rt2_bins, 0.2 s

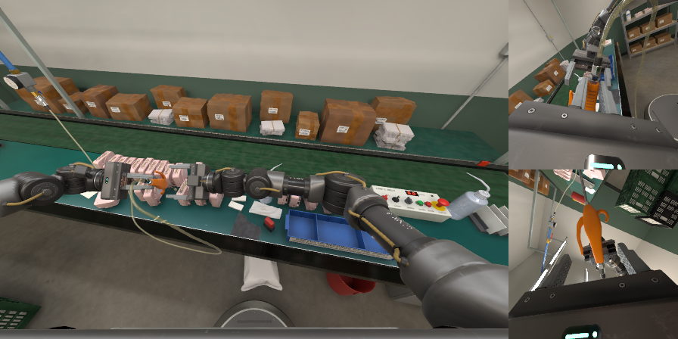R 491 268 311, 12 99 -11, -82 3 -58, 86. L 470 325 332, 3 -99 -11, -79 4 -61, 21. Base. Head 0 46. Camera 131 1 738, 70 0 -72, 0 -100 0

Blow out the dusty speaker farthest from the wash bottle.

0 129 140 127 129 127 128 56 128 128 128 128 128 128 238 128 128 128 128 128
